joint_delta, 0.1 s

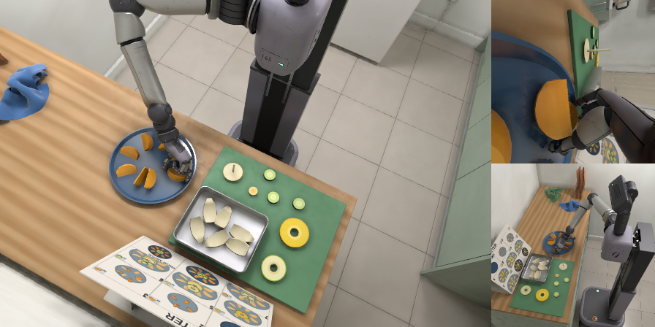R joints 102 58 37 111 -53 3 -97, 474 -136 20, 59 0 -81, 1 100 0, 47, tips 12 -2 104, 12 78 105, 5 37 59, -9 34 53. Torso joints 828. Base. Camera 800 160 1016, -42 -11 -90, -44 89 10

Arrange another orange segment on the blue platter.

R506499496502502500501501t500500500i500503500m500500502r500500502 B500500500
